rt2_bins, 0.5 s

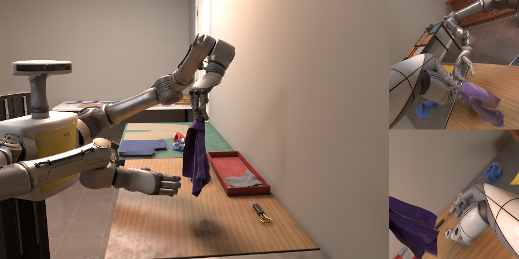R 601 -81 188, 34 90 -28, 93 -37 -6, 34, tips 14 26 134, 25 76 135, 7 76 135, -12 76 131. L 655 50 366, 0 0 -100, 29 96 0, 0, tips 17 -41 136, 24 -52 135, 9 -54 137, -11 -51 131. Base. Camera 997 -1060 571, -30 93 -21, 95 31 1

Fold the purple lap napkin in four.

0 121 147 125 133 139 67 172 128 128 128 128 128 128 128 128 128 128 128 128 140 106 130 129 128 147 255 128 128 128 128 128 128 128 128 128 128 128 128 128 128 128
